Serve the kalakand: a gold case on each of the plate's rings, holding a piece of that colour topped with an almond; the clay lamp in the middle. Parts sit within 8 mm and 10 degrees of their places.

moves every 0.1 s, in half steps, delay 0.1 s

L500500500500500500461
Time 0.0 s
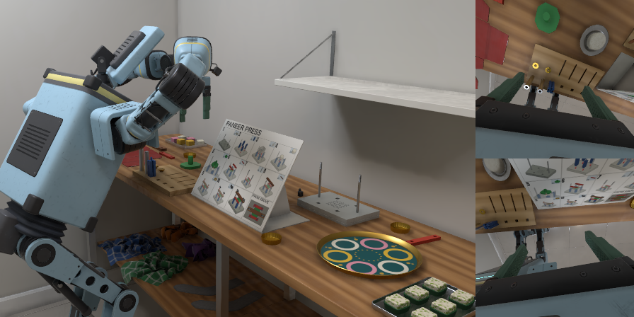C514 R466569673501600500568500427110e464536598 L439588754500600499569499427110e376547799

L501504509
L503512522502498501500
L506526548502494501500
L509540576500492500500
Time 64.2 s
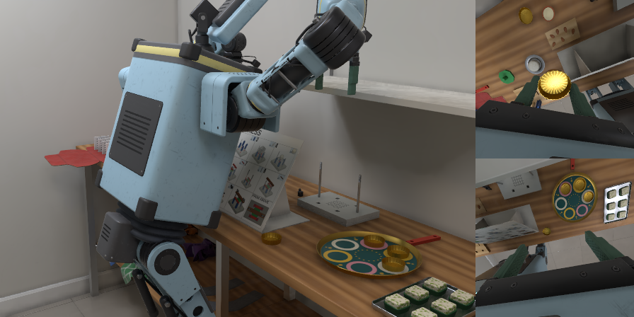C514 R566537594501600500556500417110e549502520 L497566723500600500497500400058e433535759

B500499500
B498497500
B496494500
B495491500
B493488500
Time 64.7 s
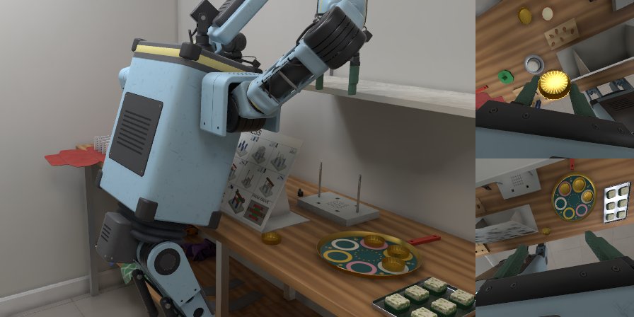C514 R566537591501600500556500417110e550502517 L497567720500600500497500400058e433535756

B491485500
B490482500
B488479500
B487476500
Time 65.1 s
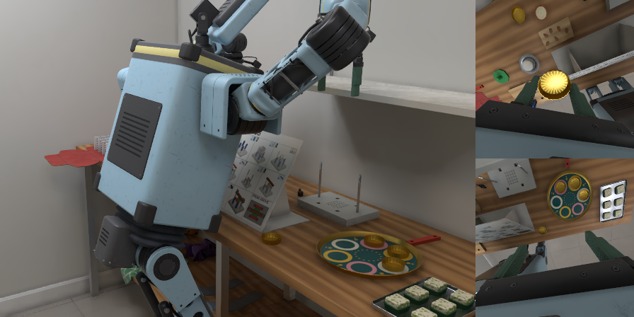C514 R567537584501600500556500417110e550502509 L498567713500600500497500400058e434535747

B485474500
B484472501
B483470501
B482468500
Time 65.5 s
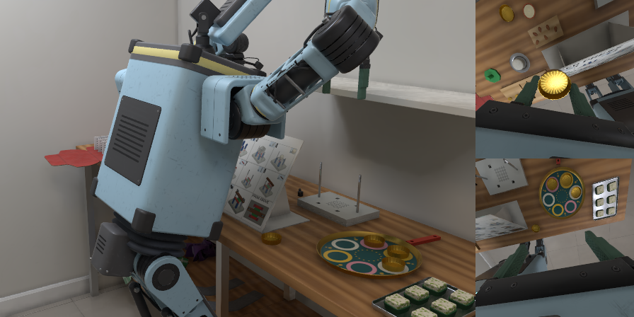C514 R568537568501600500557500418110e552502495 L499567697500600500497500400058e435535733

B481466500
B480465500
B479464500
B479463500
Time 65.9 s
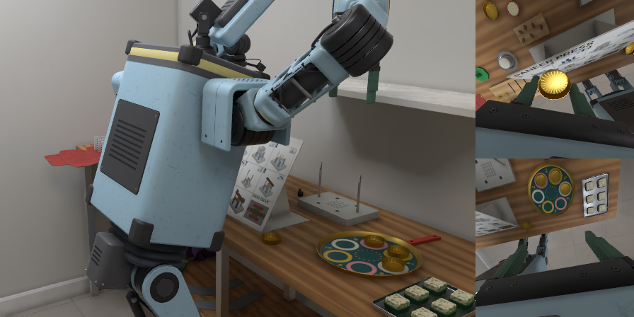C514 R570537550501600500557500417110e553502477 L501567679500600500497500400058e437535715

B479462501
B478462501
B478461500
B478461500
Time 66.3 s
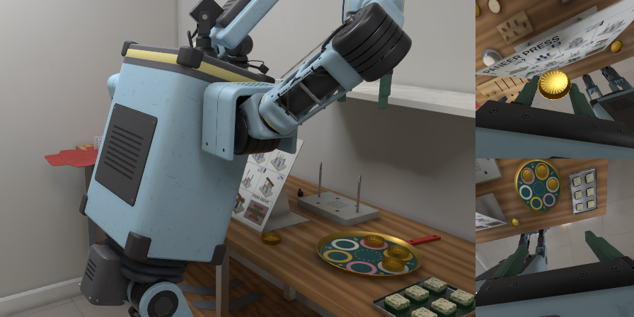C514 R571537534501600500557500418110e555502457 L502567662500600500497500400058e438535695

B478462500
B478462501
B479463501
B480464500
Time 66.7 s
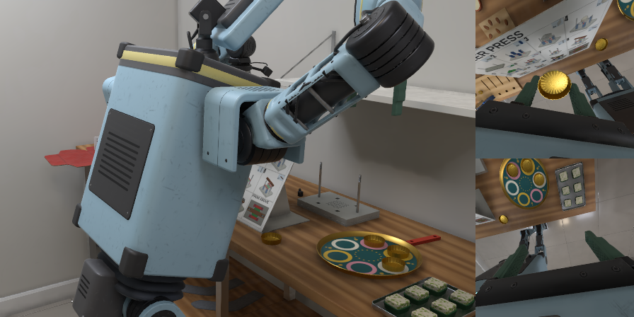C514 R573537514501600500557500418110e557502438 L504566643500600500497500400058e440535676

B480465500
B481467500
B482469500
B484471500
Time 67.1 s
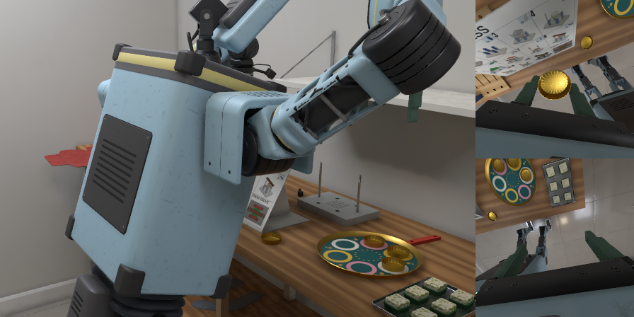C514 R574537497501600500557500418110e558502421 L505566625500600500497500400058e441535659

B485473500
B486475500
B487477501
B489480501
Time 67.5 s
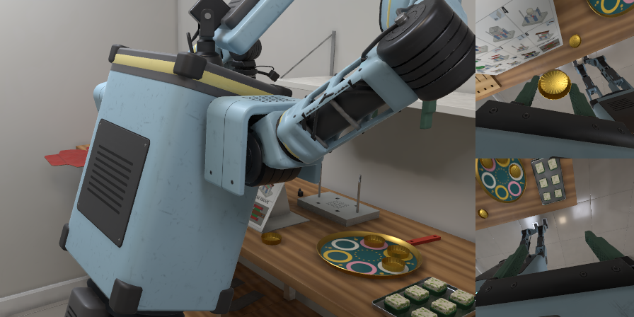C514 R576537482501600500557500418110e560502408 L507566611500600500498500400058e442535646

B490483500
B492486500
B494489500
B495492500
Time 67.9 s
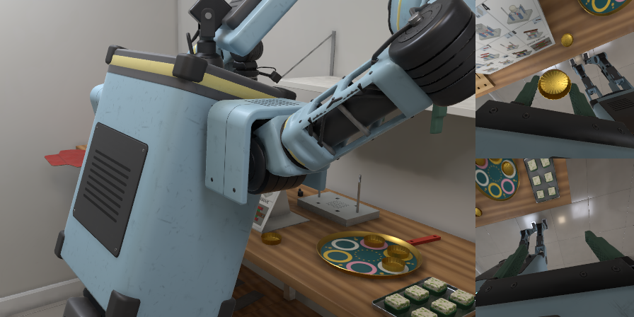C514 R577537475501600500557500418110e561502401 L507566604500600500498500400058e443535639

B497495500
hold
hold
hold
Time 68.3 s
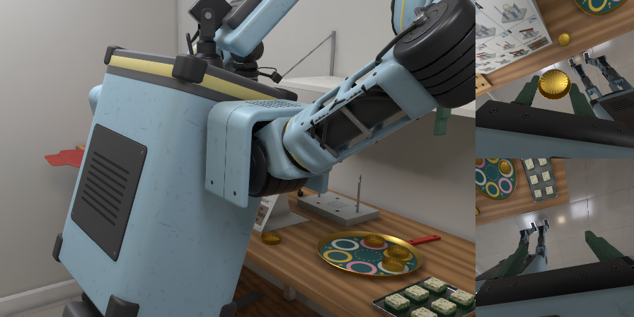C514 R577537473501600500557500418110e561502400 L507566602500600500498500400058e443535637

L511510497
L527524494
L552544489500502500500
L573562488500504500500
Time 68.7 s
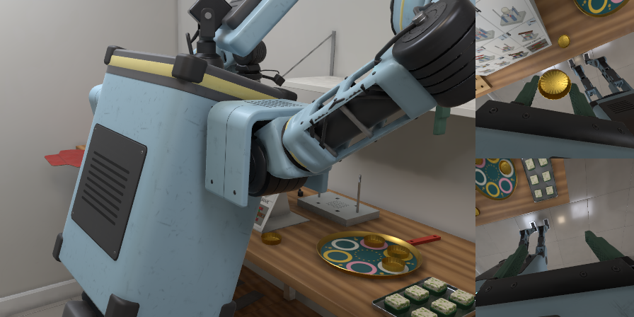C514 R577537473501600500557500418110e561502400 L512570601500600500498500400058e449537637

L589574484500504500500
L593578484500504500500
L596580482e583532483
L596582482499504497500e581530478
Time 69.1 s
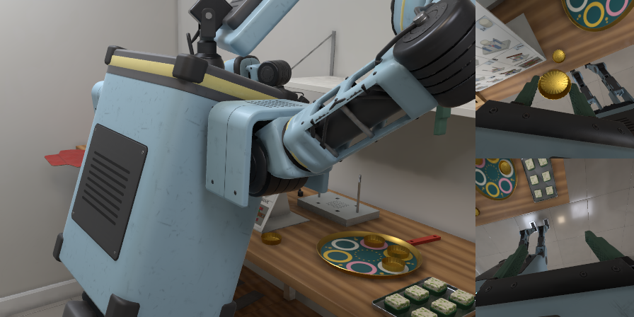C514 R577537473501600500557500418110e561502400 L531587598499600500495500400058e467544635

L594580482499504497500
L593580484501504498500
L596582482501504498500
L596582482
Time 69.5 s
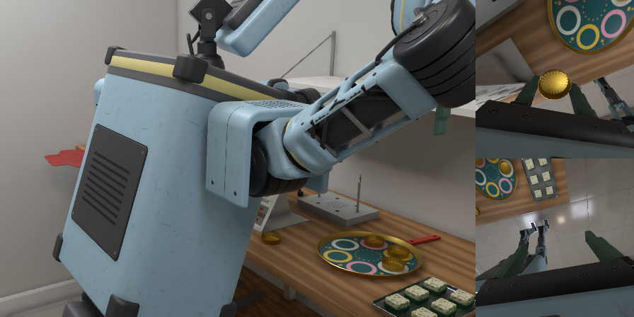C514 R577537473501600500557500418110e561502400 L552605594499600500492500400058e485552627

L593582484500504500500
L591584485e572538439
L580588486501502498500e562538438
L565584487501502498500e551540441
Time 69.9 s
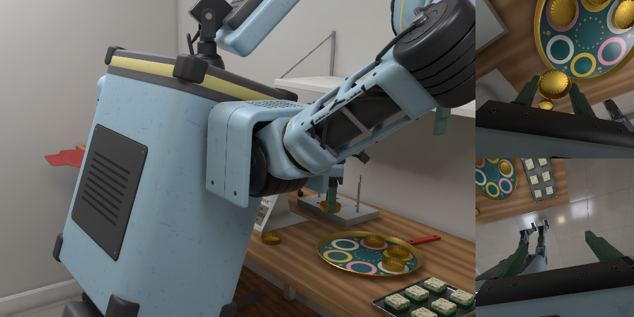C514 R577537473501600500557500418110e561502400 L571624591499600500489500401058e501561614

L542566494e530534457
L520546498e514524477
L506520500
hold
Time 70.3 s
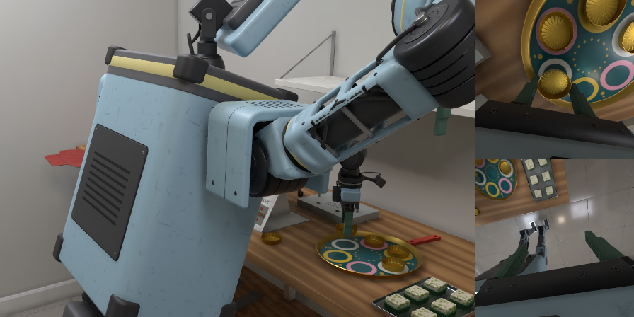C514 R577537473501600500557500418110e561502400 L579637589499600500488500401058e506566608

L499500502
hold
L499502502
L499510502
L497518501498500499500
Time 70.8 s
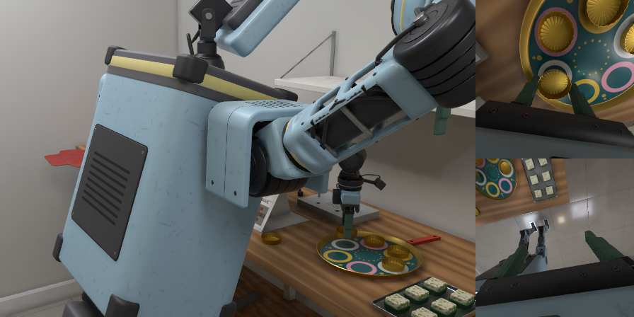C514 R577537473501600500557500418110e561502400 L579637589500600500488500401058e505567608

L498522499
L500524500
L501522498
L501516498
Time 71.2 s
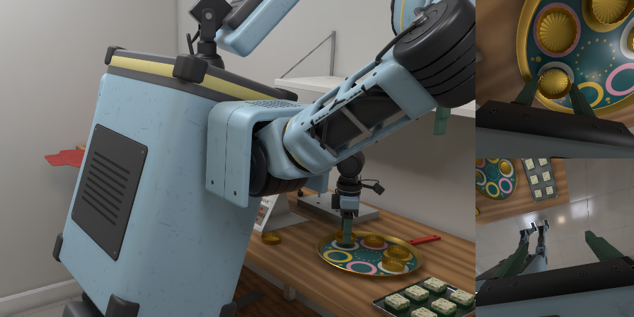C514 R577537473501600500557500418110e561502400 L578643589500600499488499401058e505570607

hold
hold
hold
L500500500500500500508
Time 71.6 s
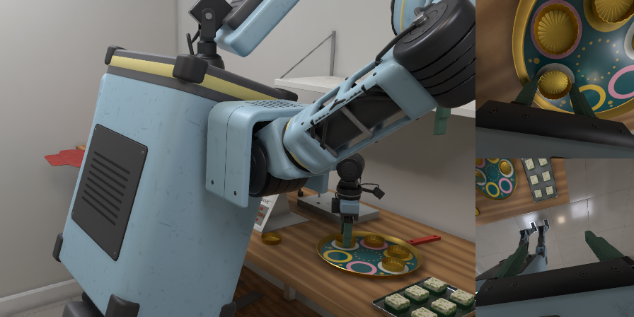C514 R577537473501600500557500418110e561502400 L579643589500600499488499401058e505570606

hold
hold
hold
L499492502
L499478502
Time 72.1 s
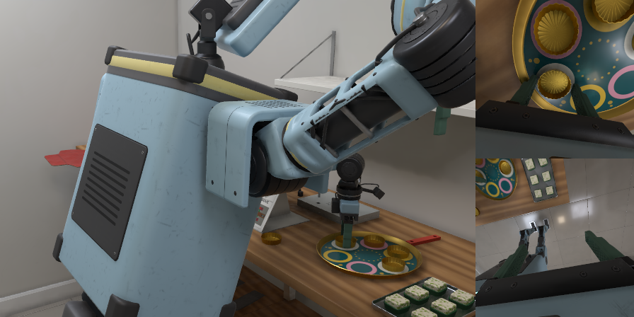C514 R577537473501600500557500418110e561502400 L578643589500600499488499401066e505570607

L489458501501506498500
L472438504503514499500
L445436508500526500505e458460554
L415456511499540502500
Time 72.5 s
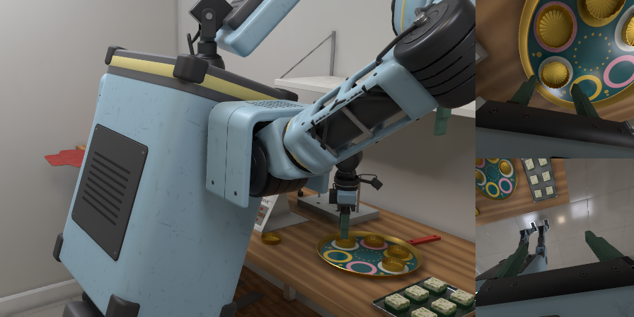C514 R577537473501600500557500418110e561502400 L574633590501600500481501402066e500563615

L395478515500550500500
L388494515500552500500
L386500514499554502500
L386504514499554502500e411488547
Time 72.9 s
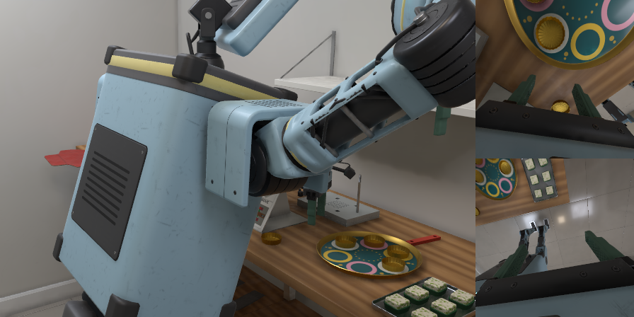C514 R577538473501600500557500418110e561502400 L552628593501600500447501415071e481561629

L393512514499552502500
L401522513499548502500
L428530508499536502500
L461532504500518500500
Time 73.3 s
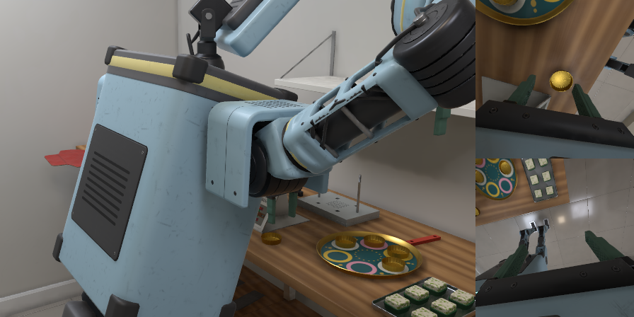C514 R577537473501600500557500418110e561502400 L528632596500600500418500443071e463561635

L485524500500508500500
L496512501
hold
hold
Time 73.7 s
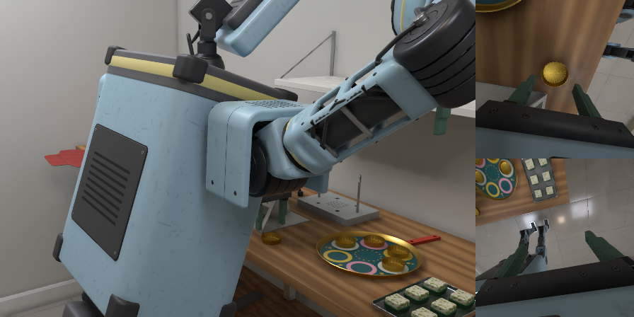C514 R577537473501600500557500418110e561502400 L526635596501600500416500446071e462562635

hold
L505512497
L508526496
L506534496
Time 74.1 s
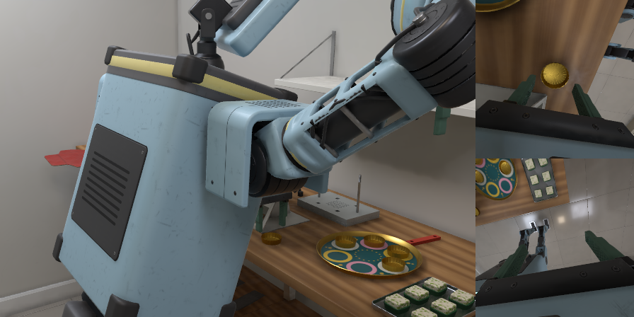C514 R577537473501600500557500418110e561502400 L527638595500600500416500446071e463564635

L503534497
L501530498
L500520500500498500497
L500510500
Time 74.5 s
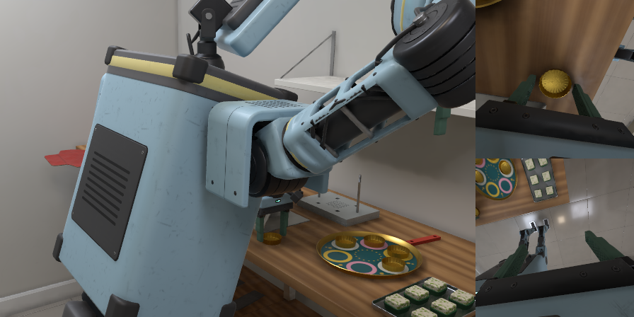C514 R577537473501600500557500418110e561502400 L527645595500600500416500445068e464567634

L500504500500500500497
hold
L499500502500500500497
hold
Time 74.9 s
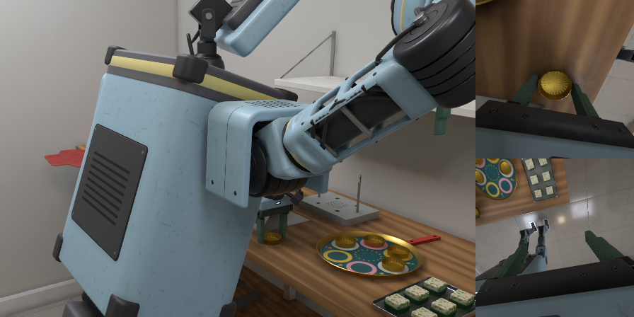C514 R577537473501600500557500418110e561502400 L527645595500600500416500445062e464567634

L500500500500500500497
hold
hold
hold
L500496500
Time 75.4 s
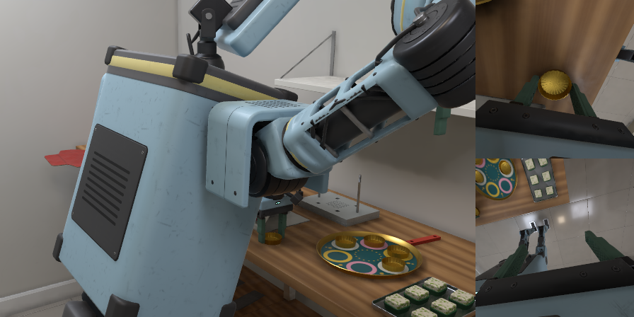C514 R577537473501600500557500418110e561502400 L527645595500600500416500445059e464567634

L500484500
L503468499e503478503
L514446488500502500500
L533432475500504500500
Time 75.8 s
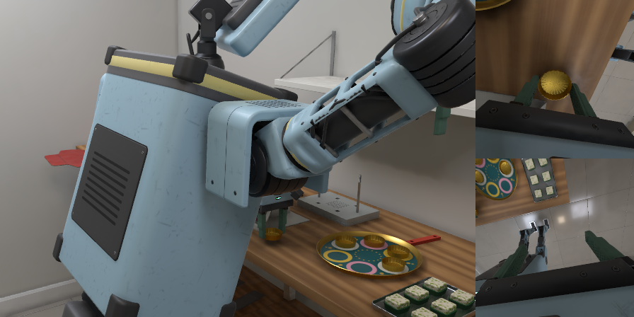C514 R577537473501600500557500418110e561502400 L529636593500600500416500446059e465563634

L558442456502506501500
L581462438501508503500
L592482429499508502500
L595494427500508500500e601500440
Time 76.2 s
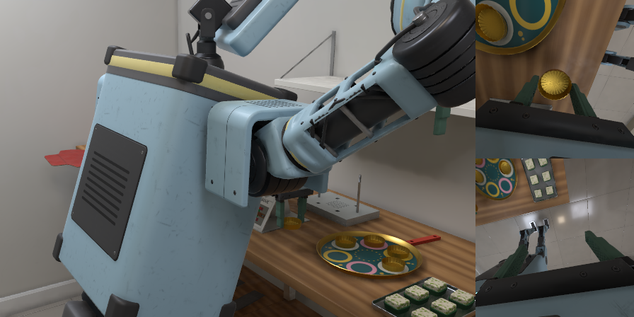C514 R577537473501600500557500418110e561502400 L545629582499600500413500450059e484561627

L595500427501508498500e597500434
L595500427499508497500e591504426
L595502427498510499500e585508418
L593502431500510500500e577504411
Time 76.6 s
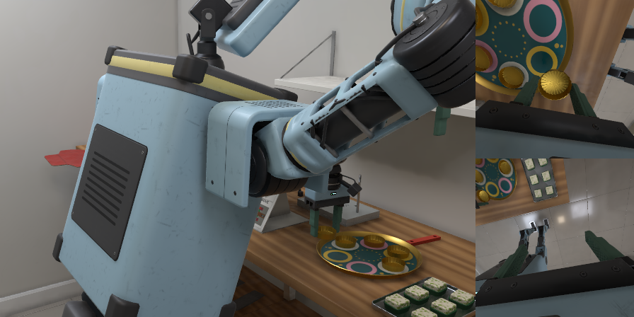C514 R577537473501600500557500418110e561502400 L566628566500600500410500456059e504562611

L584520434500508500500
L572532445501506498500
L544538468
L519534487
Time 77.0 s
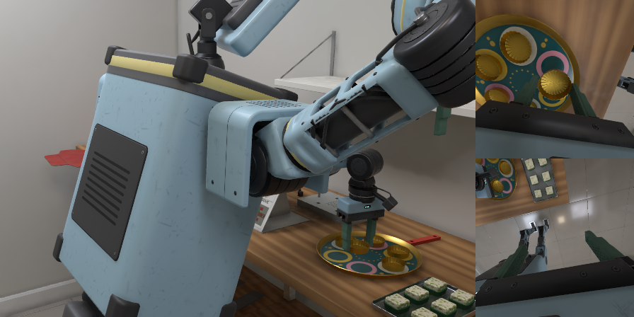C514 R577538473501600500557500418110e561502400 L581634554499600500408499460059e516565593

L504520499
L501506503
hold
hold
L501510498
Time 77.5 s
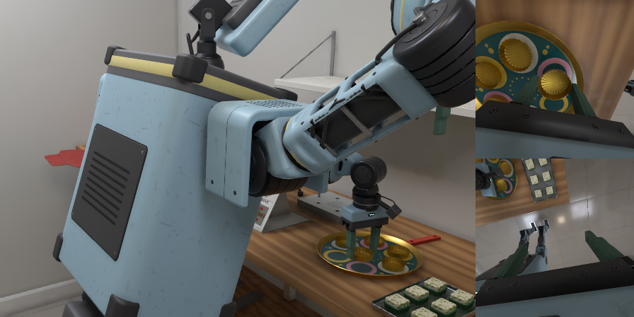C514 R577537473501600500557500418110e561502400 L582637554500600500408500460059e516567592

L503520497
L503524499
L502524501
L500520500
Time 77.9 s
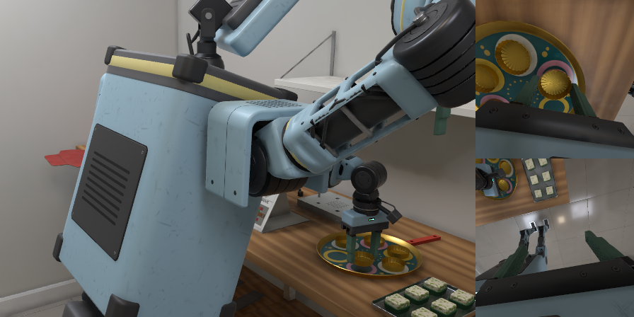C514 R577537473501600500557500418110e561502400 L582641553500600500408500460059e516570590

L500514500
L500508500
hold
hold
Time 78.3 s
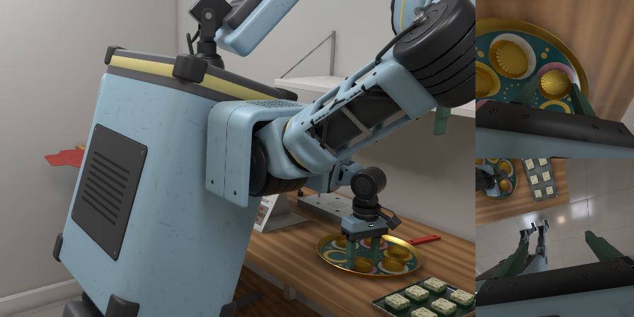C514 R577537473501600500557500418110e561502400 L582644553500600500408500460059e516571589

hold
L500500500498500499508
hold
hold
hold
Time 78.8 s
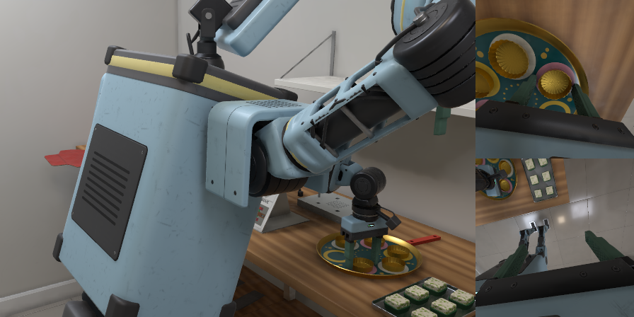C514 R577537473501600500557500418110e561502400 L582644553500600500408500460067e516571590

L500490500
L500474500
L491448508500502500500e497466522
L476420517e487450546
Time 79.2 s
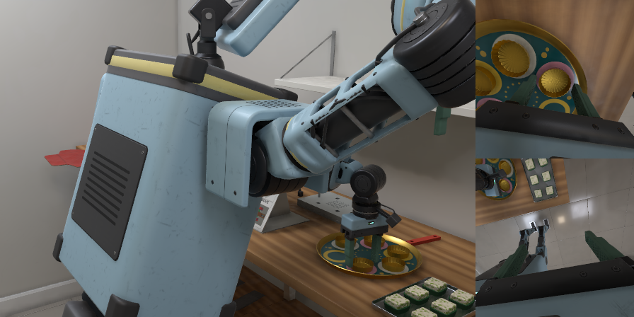C514 R577537473501600500557500418110e561502400 L582640553500600499408500460067e515567592

L456406534502504501500e472446569
L432412548502506501500e454452584
L418418560500508500500e437454591
L412430566499508502500e428460586
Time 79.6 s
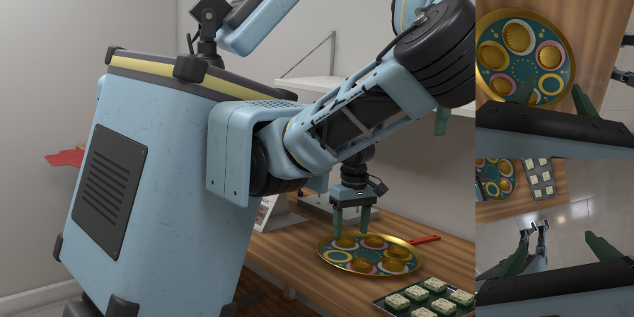C514 R577537473501600500557500418110e561502400 L568618563501600500406501465067e506556610

L409434568499508502500e420464579
L408436565499508502500e416466572
L407434567499508502500e410464566
L407436567499508502500
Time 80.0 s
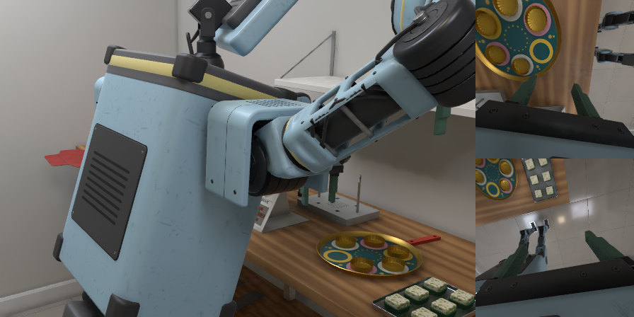C514 R577538473501600500557500418110e561502400 L551605576501600500405501470067e487548626

L409434568501508503500
L407436567501508503500
L407436567499508502500
L410436566499508502500
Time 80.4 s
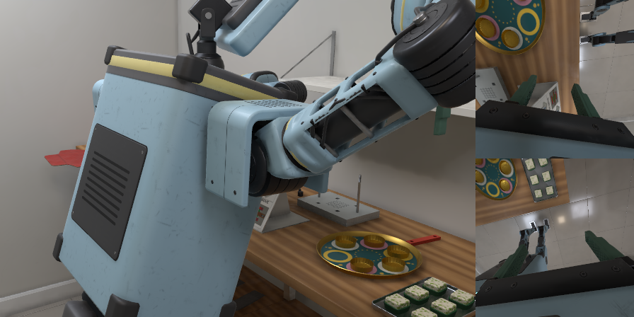C514 R577537473501600500557500418110e561502400 L530591590501600500403500475067e464543636

L409436568500510500500e388474517
L409436568500510500500
L410436566501508503500
L415438561501506503500
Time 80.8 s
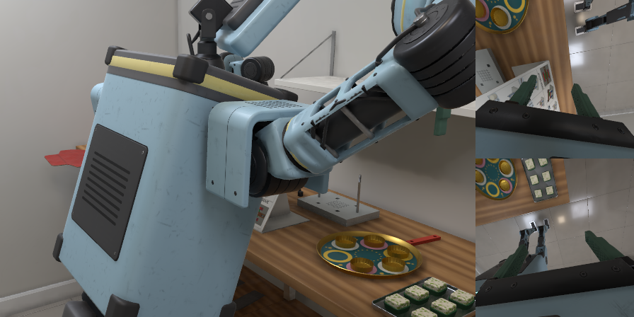C514 R577537473501600500557500418110e561502400 L510576605501600500402501482067e440539638

L432450550499506502500
L453466535
L475482519499502502500
hold
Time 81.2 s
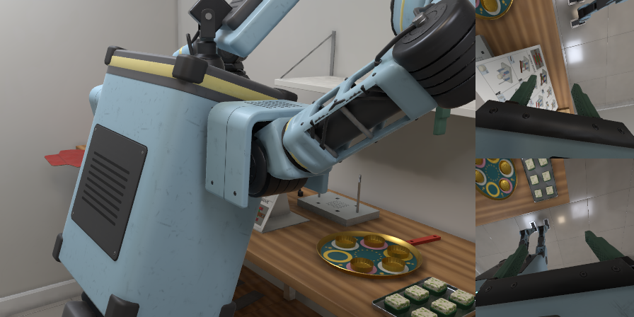C514 R577537473501600500557500418110e561502400 L497567614501600499401500485067e428539636

L499500502
hold
hold
hold
B501503500
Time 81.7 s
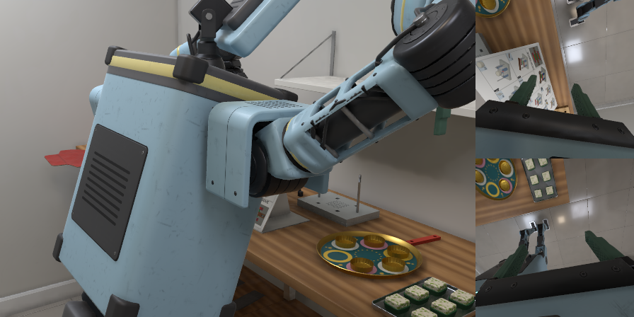C514 R577537473501600500557500418110e561502400 L497567615500600499401500486067e428539636

B503506499
B504509499
B506513498
B507516498
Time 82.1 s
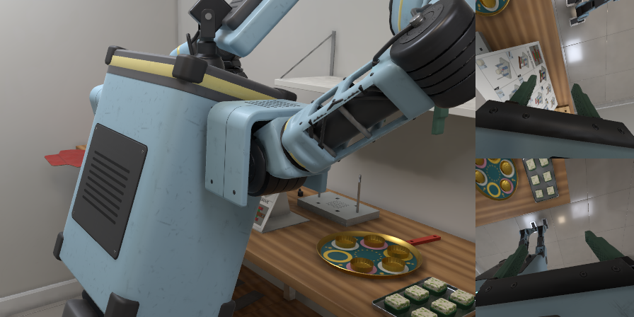C514 R576537477501600500557500418110e560502404 L496566619500600499401500486067e427539641

B508518498
B509521498
B511524497
B512527496
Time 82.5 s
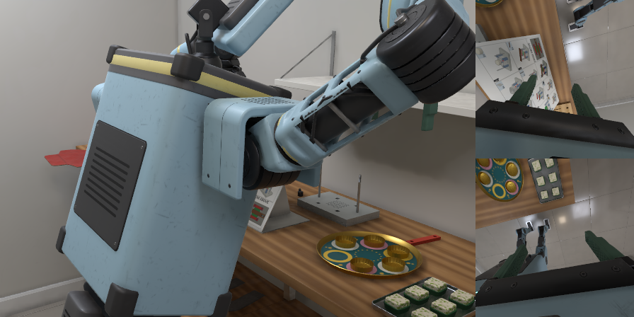C514 R574537485501600500556500417110e557502413 L495566627500600499401500487067e426539651

B513529496
B514531496
B515532496
B515534496
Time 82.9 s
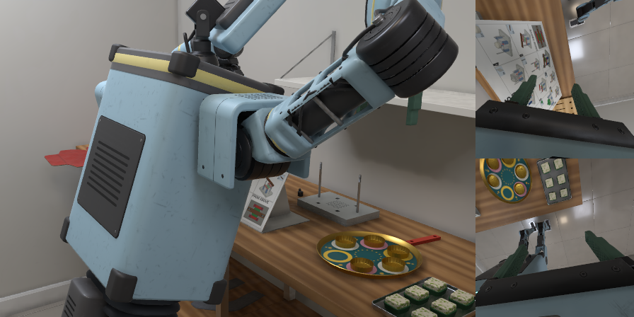C514 R571537498501600500555500417110e553502426 L494567641500600499401500488067e426539666

B516536496
B516537495
L499500502 B517537495
B517538495
